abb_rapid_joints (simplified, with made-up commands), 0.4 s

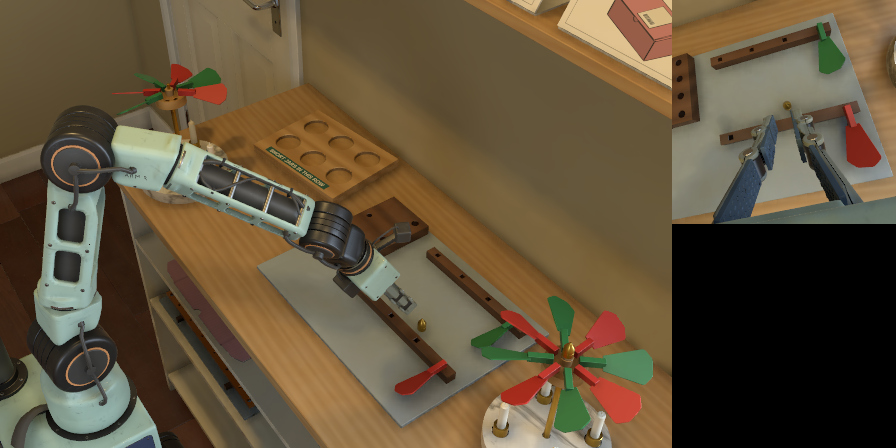R joints -6 10 -37 113 39 37 -57, 534 -185 978, 53 2 -85, 1 -100 -1, 22. Torso joints 242. Base. Camera -91 -937 2019, 41 62 -67, 83 -56 -2
MoveAbsJ [-5.8,10.3,-37.3,112.9,38.8,36.7,-57.2], v10, fine, tool0;
g_MoveTo 22.0;
Set_torso [242.4];
Set_base [0.0,0.0,0.0];

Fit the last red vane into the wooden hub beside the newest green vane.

MoveAbsJ [8.2,19.6,-35.4,107.7,52.1,41.5,-76.1], v300, fine, tool0;
Set_base [-0.1,0.0,0.0];
